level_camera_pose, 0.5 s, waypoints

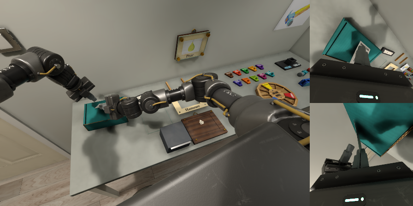R -265 545 409, -82 45 36, 16 78 -60, 0. L -320 538 456, 22 95 21, 69 -30 66, 0. Base. Head -26 52. Camera 669, 0 78 62, 100 0 0
R434636352418545536516578440000 L420635364522595521569470566000 B500500500 E500500

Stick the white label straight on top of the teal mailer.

R435643350418545536516578440000 L430642366521595521569470566000
